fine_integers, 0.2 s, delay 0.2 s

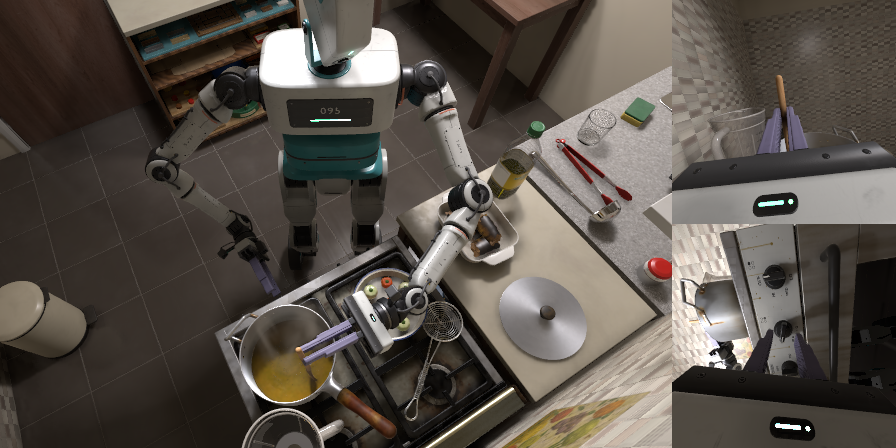R 436 -185 795, 87 49 0, -15 26 -96, 40. L 693 -53 1131, 47 -87 16, -88 -47 0, 11. Base. Camera 864 13 1978, -48 0 -88, 1 100 -1
43611,-18465,79455,-12490,10030,-5904,3984,69300,-5251,113070,14144,-8454,16555,1110,0,0,0

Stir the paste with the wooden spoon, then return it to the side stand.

43600,-18478,79448,-12487,10036,-5909,3984,63151,-6072,113061,13724,-8751,16133,48,-1,-3,-1
